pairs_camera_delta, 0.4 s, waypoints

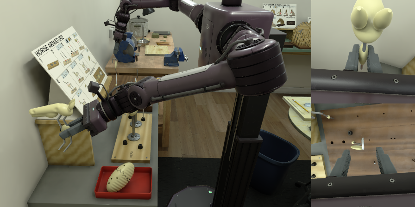R -244 -325 1462, -27 86 42, 0 -44 90, 48. L -262 83 685, -89 46 0, -25 -47 84, 14. Base. Camera 705, 2 -87 -49

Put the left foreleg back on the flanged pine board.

R: position x=-4 y=+8 z=+7 rotation rx=+0.3 ry=-0.1 rz=+0.1 | L: position x=+0 y=+0 z=-1 rotation rx=+0.1 ry=+0.0 rz=+0.1 grip=-14 | base forward=-1 left=+0 turn_left=+0.0
